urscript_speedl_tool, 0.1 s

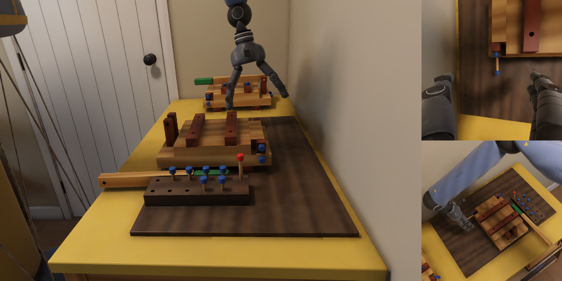R 129 254 902, 15 96 -25, -97 18 14, 152, tips 0 -92 177, 15 90 178, -15 90 178. Base. Camera 394, -3 40 92, 100 8 0

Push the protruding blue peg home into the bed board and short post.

speedl(in_tool([0.019, -0.008, -0.038, -0.08, -0.13, -0.47]), a=5)
rq_move(0)
set_thumb([0.000, 0.000, 0.000])
set_index([0.000, 0.000, 0.000])
set_middle([0.000, 0.000, 0.000])
set_base([0.000, 0.000, 0.00])
